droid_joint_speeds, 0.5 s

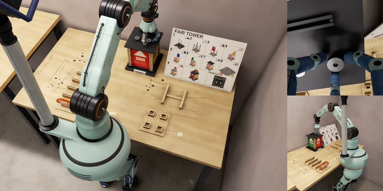R joints 5 39 79 1 57 126, 580 -55 225, 0 0 -100, -66 -75 0, 36, tips 0 -26 146, 22 13 146, -22 13 146. Torso joints 304. Base. Camera -462 -406 1252, 53 20 -82, 33 -95 -2

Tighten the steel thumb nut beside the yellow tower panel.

[0.00, 0.00, 0.01, -0.01, -0.01, -2.25, 0.72, 0.000, -0.002, 0.000, 0.000, 0.000, 0.000, 0.000, 0.000, 0.000, 0.000, 0.000, 0.000, 0.000]
